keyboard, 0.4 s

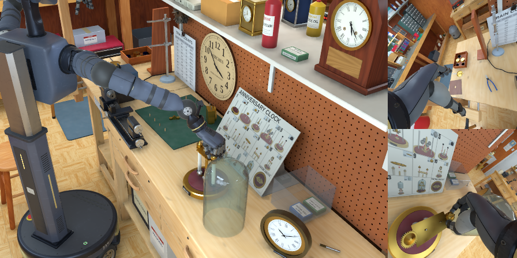R 81 934 1262, 0 100 0, 95 0 -32, 9, tips 14 29 124, 16 64 125, 6 44 65, -10 41 58, -21 40 53. L -581 654 2196, 0 100 0, -48 0 -88, 96, tips 15 12 123, 21 -106 124, 4 -106 125, -13 -107 122, -28 -104 102. Base. Camera 1111, 0 54 84, 100 0 0

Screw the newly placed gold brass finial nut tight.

R> s1 e32 x9 middle 0 1 -2 ring 0 1 -1 little 0 1 -1
